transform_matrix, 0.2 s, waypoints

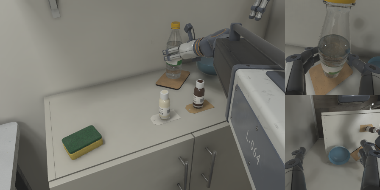R 615 -351 278, 0 0 -100, 0 100 0, 126, tips 0 -75 146, 12 74 147, -12 74 147. L 812 -123 117, 90 12 -42, 14 -99 0, 53, tips 0 37 145, 12 -33 146, -12 -34 146. Camera 116 268 458, 78 -28 -56, -37 -93 -5
right matrix: -1.000 0.000 -0.002 0.615 0.000 1.000 0.001 -0.351 0.002 0.001 -1.000 0.278; gripper: 0.126; thumb: 0.000 -0.075 0.146; index: 0.012 0.074 0.147; middle: -0.012 0.074 0.147
left matrix: 0.417 0.135 0.899 0.812 0.061 -0.991 0.121 -0.123 0.907 0.004 -0.422 0.117; gripper: 0.053; thumb: 0.000 0.037 0.145; index: 0.012 -0.033 0.146; middle: -0.012 -0.034 0.146

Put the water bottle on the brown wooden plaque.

right matrix: -1.000 0.000 -0.001 0.615 0.000 1.000 0.000 -0.351 0.001 0.000 -1.000 0.278
left matrix: 0.417 0.135 0.899 0.811 0.061 -0.991 0.121 -0.123 0.907 0.004 -0.421 0.115; gripper: 0.038; thumb: 0.000 0.013 0.139; index: 0.012 -0.011 0.141; middle: -0.012 -0.015 0.142
